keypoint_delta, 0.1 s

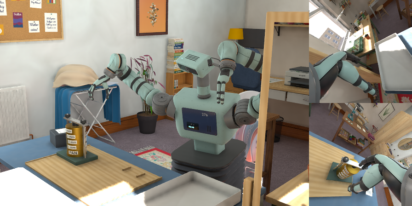R -270 416 1806, 1 100 0, -97 1 -25, 60, tips 12 3 105, 18 76 105, 4 75 105. L 261 324 1405, 1 100 0, 28 0 96, 81, tips 13 10 103, 18 -89 104, 3 -90 105. Base. Camera 1557, 0 24 97, 100 -1 0

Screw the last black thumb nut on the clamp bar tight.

done
